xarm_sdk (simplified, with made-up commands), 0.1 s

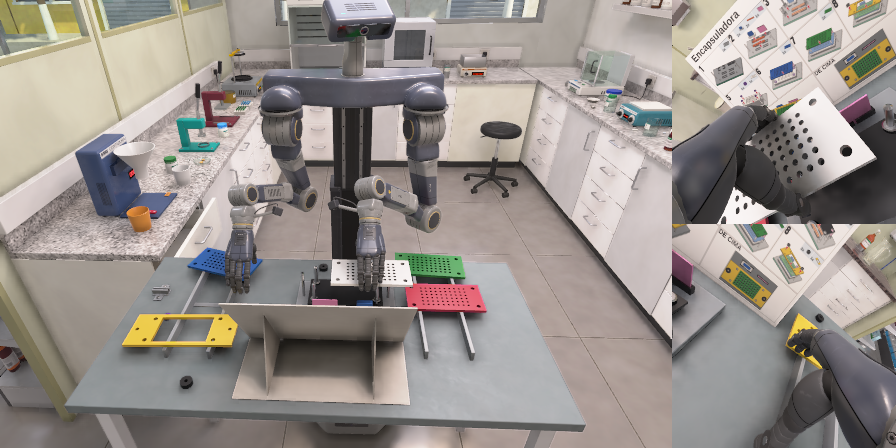R 333 -301 90, 1 1 -100, 100 0 1, 96, tips 15 -20 118, 21 114 119, 4 115 121, -12 115 117, -29 112 97. L 372 31 132, 6 0 -100, -100 2 -6, 96, tips 14 10 123, 21 -112 120, 4 -108 125, -12 -110 120, -28 -103 103. Base. Camera 1283 -4 854, -85 -4 -52, -3 100 -2
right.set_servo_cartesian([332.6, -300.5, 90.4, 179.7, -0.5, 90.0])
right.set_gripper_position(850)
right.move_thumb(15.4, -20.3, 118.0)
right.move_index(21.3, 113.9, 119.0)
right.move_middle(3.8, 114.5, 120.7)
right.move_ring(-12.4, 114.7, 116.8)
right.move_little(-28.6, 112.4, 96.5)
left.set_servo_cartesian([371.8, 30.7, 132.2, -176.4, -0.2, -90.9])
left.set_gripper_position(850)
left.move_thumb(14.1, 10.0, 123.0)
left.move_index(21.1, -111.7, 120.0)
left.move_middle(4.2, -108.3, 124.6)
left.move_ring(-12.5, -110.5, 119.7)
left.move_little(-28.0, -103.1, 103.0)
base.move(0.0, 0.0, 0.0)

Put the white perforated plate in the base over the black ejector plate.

right.set_servo_cartesian([332.0, -338.6, 89.7, 180.0, 0.1, 90.0])
right.move_thumb(15.3, -20.5, 117.9)
right.move_index(21.3, 113.7, 119.1)
right.move_ring(-12.5, 114.7, 116.9)
right.move_little(-28.6, 112.6, 96.3)
left.set_servo_cartesian([349.7, -14.8, 130.5, -176.7, 0.2, -90.9])
left.set_gripper_position(795)
left.move_thumb(10.0, -20.2, 125.1)
left.move_index(21.3, -93.1, 124.8)
left.move_middle(4.8, -92.3, 125.9)
left.move_ring(-11.8, -100.7, 122.2)
left.move_little(-28.0, -103.2, 103.1)
